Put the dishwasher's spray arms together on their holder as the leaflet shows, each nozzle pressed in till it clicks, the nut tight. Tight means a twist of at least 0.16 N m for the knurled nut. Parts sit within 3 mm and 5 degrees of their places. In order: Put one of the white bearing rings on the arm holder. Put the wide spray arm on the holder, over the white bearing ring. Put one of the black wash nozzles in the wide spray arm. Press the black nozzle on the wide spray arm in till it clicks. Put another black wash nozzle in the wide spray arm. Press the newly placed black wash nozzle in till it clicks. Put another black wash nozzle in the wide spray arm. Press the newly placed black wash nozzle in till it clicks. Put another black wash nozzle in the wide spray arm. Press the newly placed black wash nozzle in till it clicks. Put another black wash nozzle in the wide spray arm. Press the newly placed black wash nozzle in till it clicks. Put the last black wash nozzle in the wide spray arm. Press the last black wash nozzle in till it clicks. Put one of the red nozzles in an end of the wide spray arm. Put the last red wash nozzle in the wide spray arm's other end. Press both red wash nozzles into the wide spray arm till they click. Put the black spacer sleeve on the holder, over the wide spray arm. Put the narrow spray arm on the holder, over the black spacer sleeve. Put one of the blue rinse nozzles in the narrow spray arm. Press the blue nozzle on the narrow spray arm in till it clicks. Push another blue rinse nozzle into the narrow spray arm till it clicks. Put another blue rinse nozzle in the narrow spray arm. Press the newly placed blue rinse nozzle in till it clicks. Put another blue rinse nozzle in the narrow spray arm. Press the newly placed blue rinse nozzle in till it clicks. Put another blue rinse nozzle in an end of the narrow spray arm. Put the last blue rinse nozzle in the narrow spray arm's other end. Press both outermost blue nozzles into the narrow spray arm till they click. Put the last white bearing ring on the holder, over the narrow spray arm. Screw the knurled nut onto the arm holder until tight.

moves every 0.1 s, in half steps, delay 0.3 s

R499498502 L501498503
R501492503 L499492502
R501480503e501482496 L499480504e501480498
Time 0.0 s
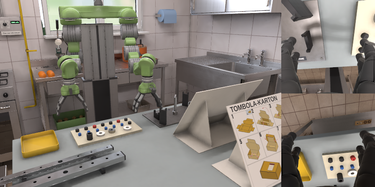C518 R407620541500600500593500536126t518426647i518574647m482574647r482426647e393573616 L509620547500600500407500464126t518574647i518426647m482426647r482574647e493575621

R501464503e501466498 L501462504e501464498
R499450504e501454496 L501450504e501454498
R499446504e501452496 L501446504e501452496
R499450504e501454496 L499450504e501452496
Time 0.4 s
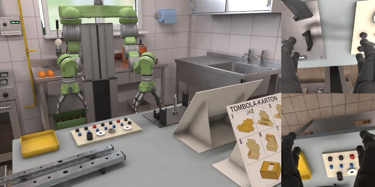C518 R407616541500600500593500536126t518426647i518574647m482574647r482426647e393569616 L509616547500600500407500464126t518574647i518426647m482426647r482574647e493571621

R501462503e501460498 L499462502e501456498
R501478503e501472498 L499478502e501468498
hold
hold
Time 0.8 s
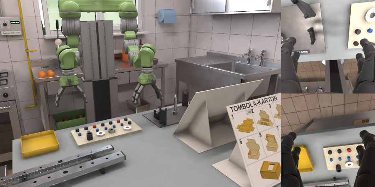C518 R407606541500600500593500536126t518426647i518574647m482574647r482426647e393562616 L509607547500600500407500464126t518574647i518426647m482426647r482574647e493564621

hold
R499498502
Lt500499500i500501500m500501500r500499500
R495488502500492500500t500506500i500494500m500494500r500506500 L507496515t500494500i500506500m500506500r500494500
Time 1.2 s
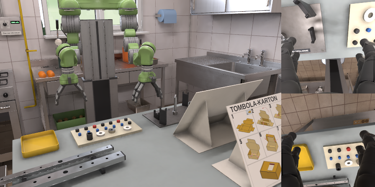C518 R407605541500600500593500536126t518426647i518574647m482574647r482426647e393558616 L509605547500600500407500464126t518574647i518426647m482426647r482574647e493560621

R489472500502480501500t500512500i500489500m500489500r500511500 L519494535500496500500t500488500i500512500m500512500r500488500
R484462498505464504500t500511500i500489500m500489500r500511500 L537492558500484500500t500489500i500511500m500511500r500489500
R481458495507448505500t500509499i500490499m500490499r500510499e500464477 L550492580500470500500t500491500i500511500m500511500r500489500e516516557
R481462495506438506500t500506500i500489500m500489500r500511500e502472475 L558494593500456500500t500494500i500511500m500511500r500489500e516508567
R480468497506436506500t500505500i500489500m500489500r500511500e503480480 L562494599502448501500t500495500i500511500m500511500r500489500e515500571
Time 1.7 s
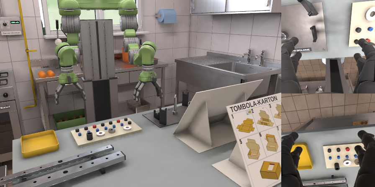C518 R406603541500600501591500542118t518433647i518567647m482567647r482433647e393557616 L511605550500600500407500463118t518567647i518433647m482433647r482567647e494561623

R482474498505434508500t500505500i500488500m500488500r500512500e504484484 L562496601502442501500t500495500i500511500m500511500r500489500e513496571
R482474496505434510500t500507500i500489500m500489500r500511500e505484487 L562496601502436501500t500493500i500511500m500511500r500489500e509492569
R482478496505434510500t500508500i500489500m500489500r500511500e505490493 L562498601502432501500t500492500i500511500m500511500r500489500e506490566
R482480496503434510500t500508500i500488500m500488500r500512500e503498497 L562500599502432501500t500492500i500504500m500504500r500495500e504488561
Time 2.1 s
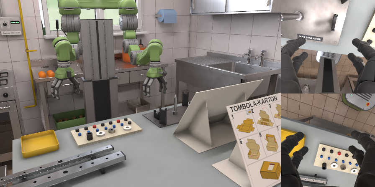C518 R401595540495600504565500576094t518443647i518553647m482553647r482447647e393550612 L522603568500600499422499438094t518557647i518447647m482447647r482553647e496564637

R484484498501434509500t500509500i500489500m500489500r500511500e503508503 L562500599502430501500t500491500i500505500m500505500r500495500e503488556
R484486498500434511500t500509500i500495500m500495500r500505500e501514509 L560500598502430501500t500491500i500503500m500503500e503496550
R484486498498434510500t500509500i500496500m500496500r500504500e500518511 L560502598504428501500t500499500i500507499m500507499r500493499e503498544
R482486498498434510500t500502500i500498500m500498500r500502500e499518515 L561502596504428499500t500489498i500522496m500522496r500479496e504500537
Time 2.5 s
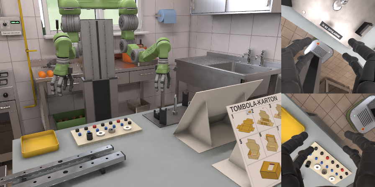C518 R397590538485599502516500599068t518454647i518538647m482538647r482462647e394549611 L537603591500600498465498406072t518546647i518459647m482459647r482541647e497563656

R482488498497432509500t500507499i500486497m500486497r500514497e498520518 L559504596503428499500t500497499i500504499m500504499r500496499e504500536
R481490500497434509500t500503500i500499500m500499500r500501500e494526521 L559504596502428501500t500499500i500493501m500493501r500507501e503496533
R479490499495434509500t500505500e493526525 L558504598502428501500i500488502m500488502r500512502e505492517
R477492498493434508500 L560504598503430499500
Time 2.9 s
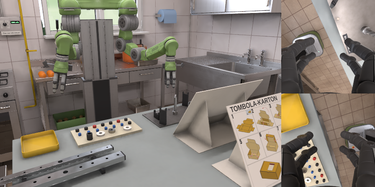C518 R394588537480598494474500596055t518462647i518533647m482533647r482467647e393552613 L548603609499600499510499400055t518539647i518468646m482468646r482532646e498563663

R475494498493436508500 L560506598503430499500
R477498498494440506500 L560508598502430501500
R476502496494452504500 L560508598502430501500
R474506495495466502500 L560508598503432499500
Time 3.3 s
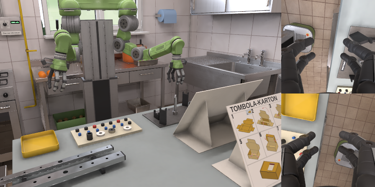C518 R389586536480596478427501568048t518467647i518531647m482531647r482469647e391557620 L563604631500600499563499422060t518538647i518462647m482462647r482538647e500563671

R479506494497482503500 L560510598501434498500
R488502498497494501500 L560510598501436498500
L560510598503440499500
L560512598503444499500
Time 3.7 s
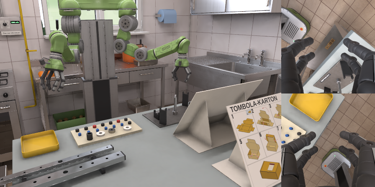C518 R385586535486594470410500543048t518468647i518532647m482532647r482468647e389559624 L574606649499600499590500457060t518538647i518462647m482462647r482538647e504565674

L560514598503448499500
L558514598501454498500
L557516595501466498500
L557516591501480498500
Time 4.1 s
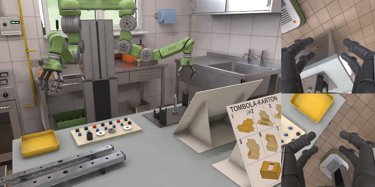C518 R383587534486594468409500540048t518468647i518532647m482532647r482468647e389560624 L587609670499600499600501501061t518538647i518462647m482462647r482538647e513566678

L547514576
L533510556
L518506532
L506500513
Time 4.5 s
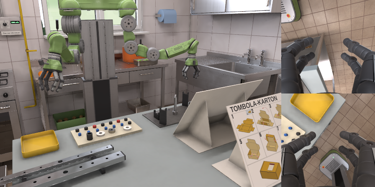C518 R384587534486594468409500541048t518468647i518532647m482532647r482468647e389560624 L599613690499600499596501526061t518538647i518462647m482462647r482538647e525566685

hold
hold
hold
hold
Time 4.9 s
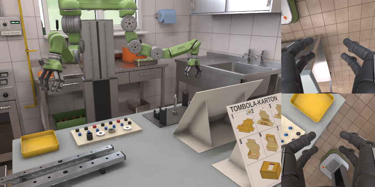C518 R384587534486594468409500541048t518468647i518532647m482532647r482468647e389560624 L605614698500600499596501527061t518538647i518462647m482462647r482538647e529564688

hold
R497498503 L497498501
hold
R495500502 L496496501
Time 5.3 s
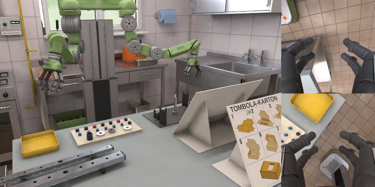C518 R384587534486594468409500541048t518468647i518532647m482532647r482468647e389560624 L605614698500600500596500527061t518538647i518462647m482462647r482538647e529565688

hold
hold
B500500499
B502497492
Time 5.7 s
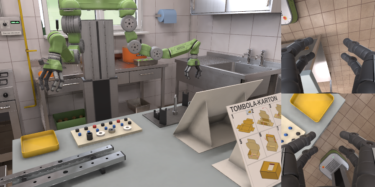C518 R383586535486594468409500541048t518468647i518532647m482532647r482468647e389560624 L604614698500600500596500527061t518538647i518462647m482462647r482538647e529565688

B506491481
B511485467
L491494495 B514479455
B517474444
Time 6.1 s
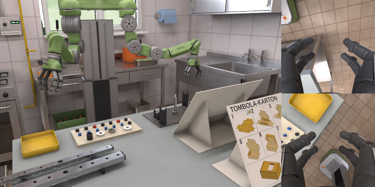C518 R379586535485594468410500543048t518468647i518532647m482532647r482468647e386560624 L604615692500600499597501524061t518538647i518462647m482462647r482538647e528565684

B520470436
B522467429
B522465425
B522464423
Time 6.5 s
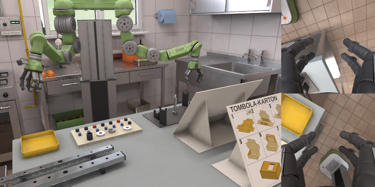C518 R348587533480594472418500557048t518468647i518532647m482532647r482468647e370560620 L595614654500600500600500509061t518538647i518462647m482462647r482538647e519565658

B522464422
B522465425
B521468431
B519472439
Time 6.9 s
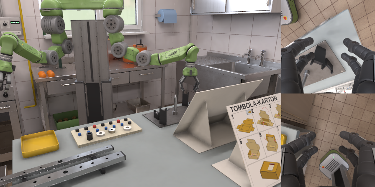C518 R311587539475594476430500572048t518468647i518532647m482532647r482468647e352560620 L577614609500600500599500489061t518538647i518462647m482461647r482538647e506565632

B516476447
B512481458
B509487471
B505493485
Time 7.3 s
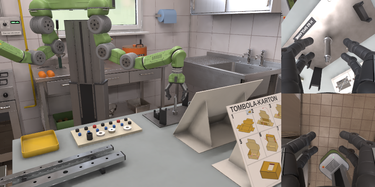C518 R272587554471594482447500585048t518468647i518532647m482532647r482468647e327560625 L546614565500600500595500468061t518538647i518462647m482461647r482538647e479565600

B503498492
B506501488
B512503476
B519504463
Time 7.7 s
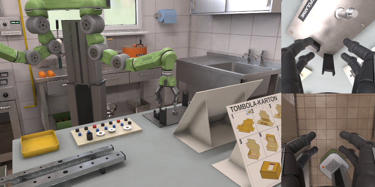C518 R262587560470594483452500588048t518468647i518532647m482532647r482468647e322560628 L537614555500600500593500463061t518538647i518462647m482461647r482538647e472565593

B525505452
B531505442
B535505433
B538506426
